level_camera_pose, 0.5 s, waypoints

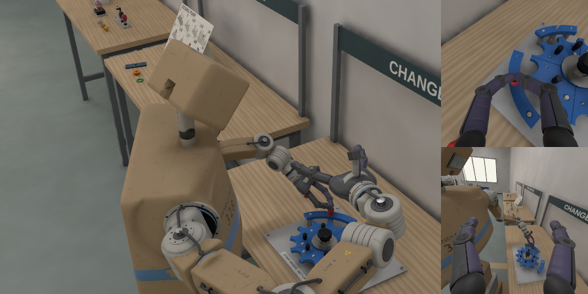R 180 728 1042, -29 7 95, 96 -2 29, 126, tips 0 -74 146, 0 74 147. L 276 1270 1539, 70 64 -32, -41 0 -91, 0, tips 0 7 144, 0 -6 144. Base. Camera 1365, -4 55 84, 100 7 0
R545682511471507595596498529126t500500500i500500500 L569817635570564468459500409000t500500500i500500500 B500500500

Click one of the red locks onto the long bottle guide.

R544682511471507595596497529126 L568816635569565468458500409031t500517502i500482502 B500501500
